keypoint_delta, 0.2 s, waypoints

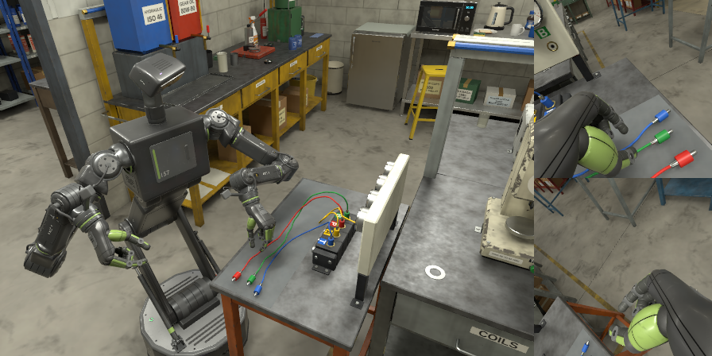R -332 662 701, 83 51 23, -2 45 -90, 10, tips 15 29 125, 15 65 125, 7 43 74, -10 40 66, -21 39 59. L -59 849 922, -16 94 -30, -82 4 57, 11, tips 15 -29 124, 15 -64 125, 6 -44 74, -10 -40 66, -22 -39 60. Base. Camera 947, -2 54 84, 100 3 0

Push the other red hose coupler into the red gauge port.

R500500500500502496500498504t500500500i500500500m500500500r500500500l500500500 L478540512471478466480480463t500501500i500500500m500500500r500500500l500500500
